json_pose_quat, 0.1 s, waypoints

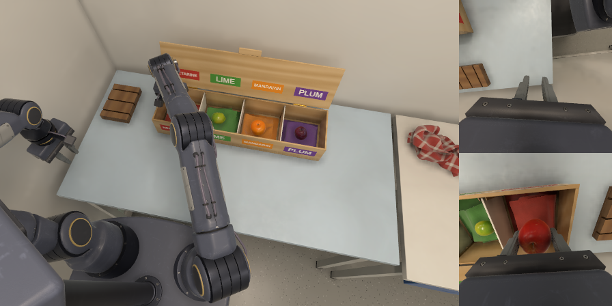R 624 102 116, 10 0 -99, 0 100 0, 61. L 291 319 242, 0 -1 -100, -98 20 0, 26. Base. Camera 37 -225 1003, 42 8 -90, 19 -98 0
{"right": {"position": [0.624, 0.102, 0.116], "rotation": [0.052, 0.001, 0.999, 0.000], "gripper": 0.061}, "left": {"position": [0.291, 0.319, 0.242], "rotation": [0.002, 0.631, -0.776, 0.003], "gripper": 0.026}, "base": [0.000, 0.000, 0.000]}

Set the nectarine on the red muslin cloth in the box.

{"right": {"position": [0.626, 0.102, 0.084], "rotation": [0.053, 0.001, 0.999, 0.003], "gripper": 0.058}, "left": {"rotation": [0.002, 0.632, -0.775, 0.003]}}
